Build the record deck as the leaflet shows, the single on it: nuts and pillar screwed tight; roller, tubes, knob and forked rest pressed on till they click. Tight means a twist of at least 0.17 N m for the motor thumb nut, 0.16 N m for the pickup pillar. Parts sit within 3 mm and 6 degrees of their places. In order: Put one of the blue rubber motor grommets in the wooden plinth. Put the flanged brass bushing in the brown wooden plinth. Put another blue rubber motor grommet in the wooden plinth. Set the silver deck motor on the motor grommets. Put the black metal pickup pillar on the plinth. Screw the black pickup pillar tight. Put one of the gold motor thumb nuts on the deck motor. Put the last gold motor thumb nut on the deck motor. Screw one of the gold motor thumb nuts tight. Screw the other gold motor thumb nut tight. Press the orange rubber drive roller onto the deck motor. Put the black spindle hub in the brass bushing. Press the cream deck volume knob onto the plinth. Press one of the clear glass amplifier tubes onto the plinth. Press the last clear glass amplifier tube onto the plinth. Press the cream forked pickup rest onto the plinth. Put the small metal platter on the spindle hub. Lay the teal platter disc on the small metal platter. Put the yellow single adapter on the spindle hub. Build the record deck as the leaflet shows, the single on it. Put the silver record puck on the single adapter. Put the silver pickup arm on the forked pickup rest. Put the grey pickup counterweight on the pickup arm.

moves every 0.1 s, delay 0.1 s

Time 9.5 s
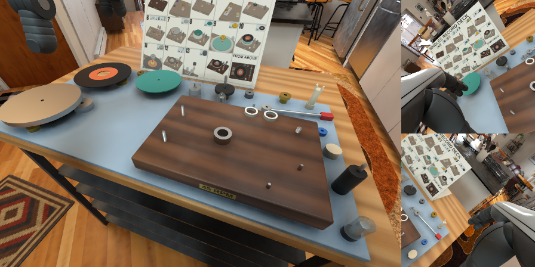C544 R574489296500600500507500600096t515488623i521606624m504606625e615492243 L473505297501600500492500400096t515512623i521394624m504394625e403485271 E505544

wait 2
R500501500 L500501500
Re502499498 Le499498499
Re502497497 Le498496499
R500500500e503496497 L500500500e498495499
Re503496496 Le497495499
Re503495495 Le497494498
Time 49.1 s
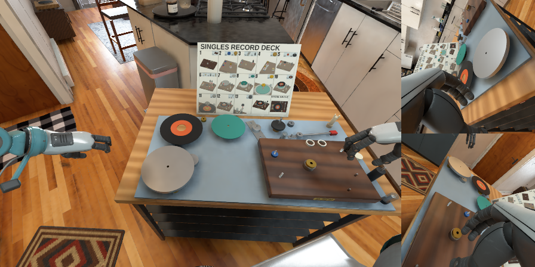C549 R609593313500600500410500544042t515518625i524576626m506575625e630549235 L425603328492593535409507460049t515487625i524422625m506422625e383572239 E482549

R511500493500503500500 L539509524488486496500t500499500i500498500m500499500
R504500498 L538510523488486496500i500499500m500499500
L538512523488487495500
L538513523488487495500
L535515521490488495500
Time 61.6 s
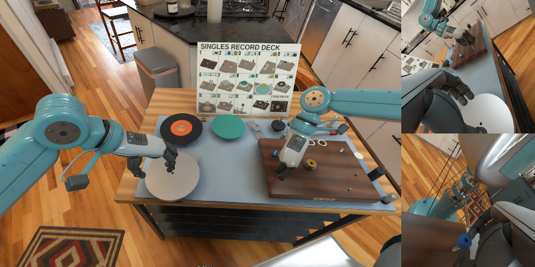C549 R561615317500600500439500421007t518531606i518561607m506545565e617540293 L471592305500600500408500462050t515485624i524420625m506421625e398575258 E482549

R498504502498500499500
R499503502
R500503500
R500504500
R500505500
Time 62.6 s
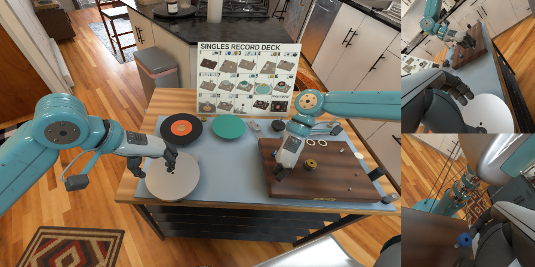C549 R560619317502600498439499421007t518531606i519560606m506545565e615540295 L471592305500600500408500462050t515485624i524420625m506421625e398574258 E482549

R500501500
R500506500
R500511500m500500501
R501512500
R500510500i501498499
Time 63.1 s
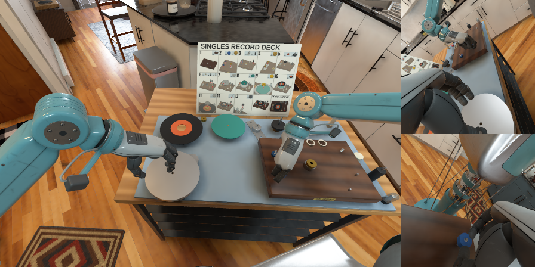C549 R560622317502600498439499421007t518531607i518560608m506545565e614541296 L471592305500600500408500462050t515485624i524420625m506421625e398574258 E482549

Ri500499500m500500499
R500501500499500500500t500499500i500501500m500500499
Rt500498500
Rt500497500i500502499
Rt500497500i500502500
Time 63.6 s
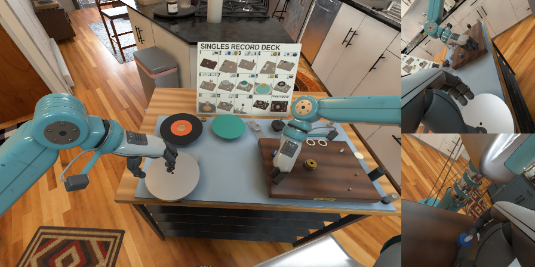C549 R560623317502600497439498421009t518529607i518562608m506545564e614542297 L471592305500600500408500462050t515485624i524420625m506421625e398574258 E482549

Rt499497500i499504500
Ri499504500m500499503
R500499500m500500506
R500493500t500498500i500503500m500499507
R500487500t500499500m500500506
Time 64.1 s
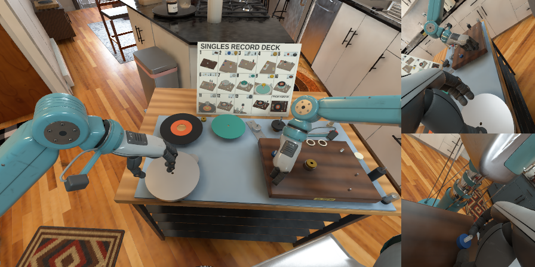C549 R560623317502600497439498421015t517526607i517567607m506544569e614541296 L471592305500600500408500462050t515485624i524420625m506421625e398574258 E482549

R500483500m500500504
R500483500
R500490501
R500497500500500500500m500500501
hold
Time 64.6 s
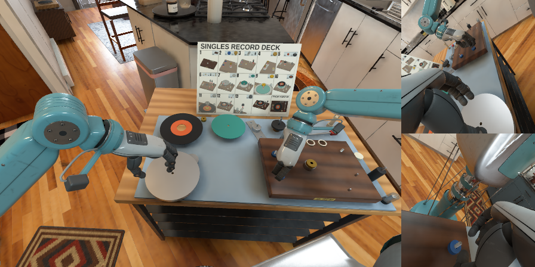C549 R560616317502600497439499421016t517525607i517569608m506544574e615540295 L471592305500600500408500462050t515485624i524420625m506421625e398574258 E482549

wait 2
Rt500498504i499504506m500500504
Rt501488513i500515515m499505522
Rt500475517i501528516m498528544
Rt499469512i504530509m498551543
Rt499477503i505516502m499554525
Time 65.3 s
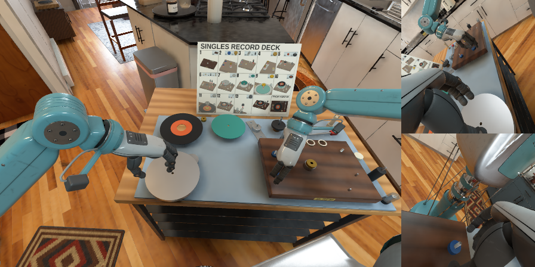C549 R560616317502600497439499421068t517501624i518598625m504569619e615540295 L471592305500600500408500462050t515485624i524420625m506421625e398574258 E482549

Rt498488499i506505500m503536506
Rt498494499i504503500m502516500
hold
hold
hold
hold
